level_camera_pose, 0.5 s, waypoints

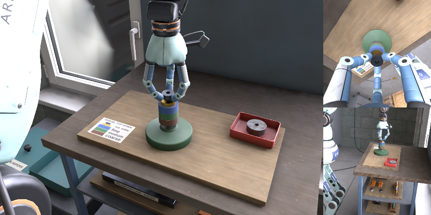R 5 347 584, 1 100 0, -17 0 -99, 25, tips 0 -21 146, 17 11 147, -16 11 146. Base. Camera 494, -2 55 83, 100 3 0
R501587396501600500483500401025t500500500i500500500m500500500 B500500500

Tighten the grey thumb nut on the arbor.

R501587396501600500482500402036t500496500i504502500m495503500 B499500500
